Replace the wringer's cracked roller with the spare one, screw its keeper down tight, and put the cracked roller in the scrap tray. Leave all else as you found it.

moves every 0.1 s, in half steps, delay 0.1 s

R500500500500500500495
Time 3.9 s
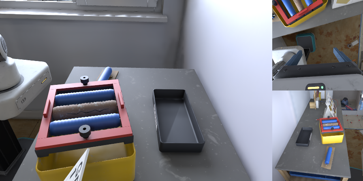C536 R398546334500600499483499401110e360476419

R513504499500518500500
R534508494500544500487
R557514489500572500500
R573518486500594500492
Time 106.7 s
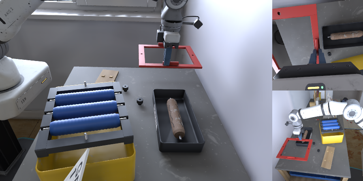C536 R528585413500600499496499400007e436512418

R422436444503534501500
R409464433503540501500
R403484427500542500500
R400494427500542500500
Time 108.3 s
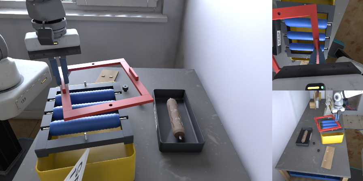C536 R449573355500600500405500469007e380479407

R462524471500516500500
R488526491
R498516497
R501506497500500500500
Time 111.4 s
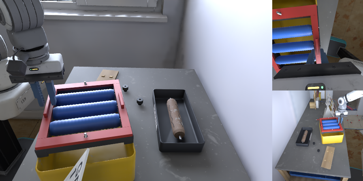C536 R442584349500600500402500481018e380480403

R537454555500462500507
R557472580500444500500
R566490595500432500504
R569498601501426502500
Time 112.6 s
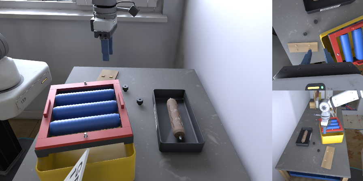C536 R478574402500600499495499400041e392481416

R555566577502422499500
R536596548502430499500
R518614522502442499503
R506614506502454499500
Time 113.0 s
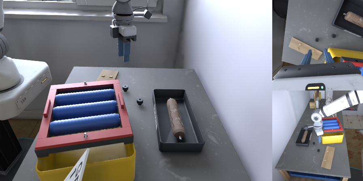C536 R489587418500600499548500412041e405487420

R501600502502464499500
R500572500500478500500
R499544498
R499522498499498498500
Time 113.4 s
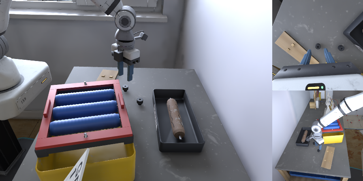C536 R490606419499600500568500427044e415492420

R500510500
hold
hold
R499500498
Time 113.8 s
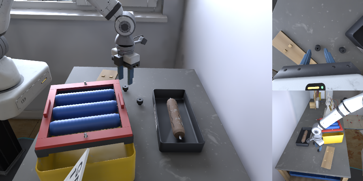C536 R490610418500600499570500429044e416493420

hold
hold
hold
R500520500
R500538500
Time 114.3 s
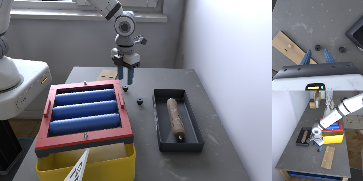C536 R490611418500600499570500428044e416493420

R502546499
R502536499
R499520498
hold
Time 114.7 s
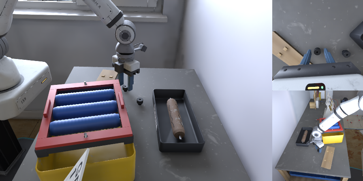C536 R490619418500600499570500428044e421497420

R500500500
hold
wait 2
R500498500500500500460
R500498500501500502460
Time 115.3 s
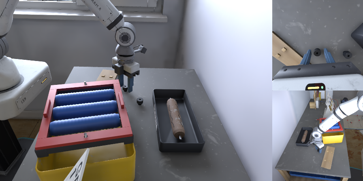C536 R490620418500600499570500428044e421497420

R500500500502500499460
R500500500502500499464
R498500501500500500500
hold
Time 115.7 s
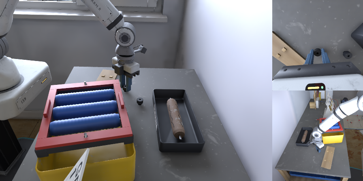C536 R490620418500600500570500428024e421497420

R500486500
R500460500
R499428498500492500500
R497398499500480500500
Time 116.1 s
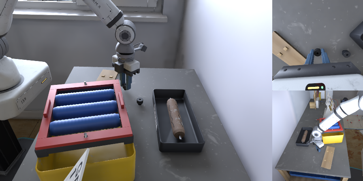C536 R490616418500600500570500428023e419495420

R500380500500466500500
R498374501500454500500
R496374498501442502500
R492374491501436502500
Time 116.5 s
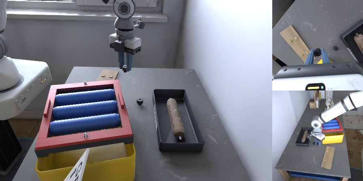C536 R490593418500600500584500446023e408488420

R479390468500428500500
R459416439500418500500
R440450415500414500500
R432478401500416500500
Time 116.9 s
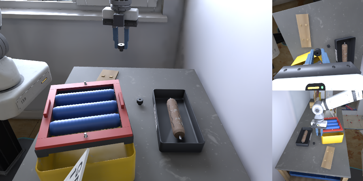C536 R485570411500600500600500495023e396483418

R427496397500420500500
R427502394500422500500
R431508399500424500500
R437514410498432501500
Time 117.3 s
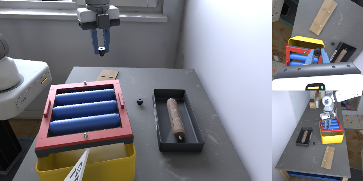C536 R470567390500600501586499552023e384479414

R453522433498450501500
R476530463498474501500
R493528488498490501500
R500518500
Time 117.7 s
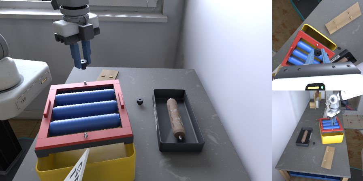C536 R460571376500600500562500579023e381478412

R500506500
hold
hold
hold
hold
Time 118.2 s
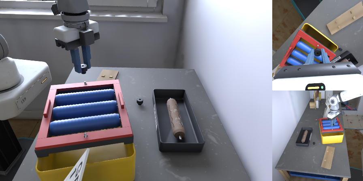C536 R460573376500600500561500580023e382479411

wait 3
R499518503
R498536504
R498542504
R498534501
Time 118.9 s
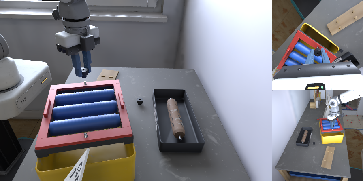C536 R460578376500600500561500579023e383479411

R500524500
R500518500
R500510500
hold
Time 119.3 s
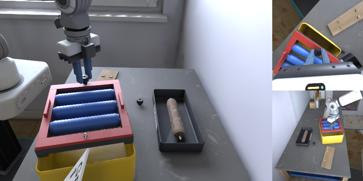C536 R460583376500600500561500579024e385480410

hold
R500502500500550500500
R500502500500600500500
R500502500500622500500
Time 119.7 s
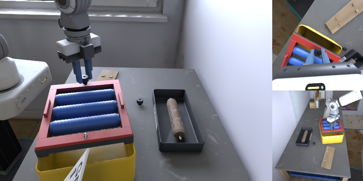C536 R460583376500600500577500564023e385480410

R500502500500624500500
R500502500500626500500
R500502500500626500500
R500502500498626501500
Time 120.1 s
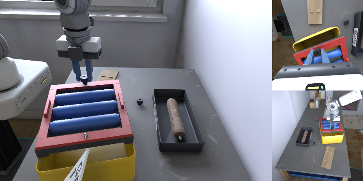C536 R460583376500600500598500480023e385480410

R500502500499626503500
R500502500499626503500
R500502500499624503500
R500502500499624503500
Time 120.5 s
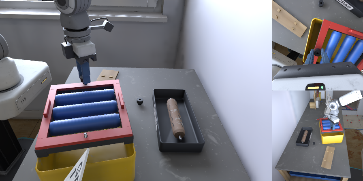C536 R460583376501600500545500411023e385480410

R500502500499626503500
R500502500499626503500
R498502501501626502500
R498502501501624502500
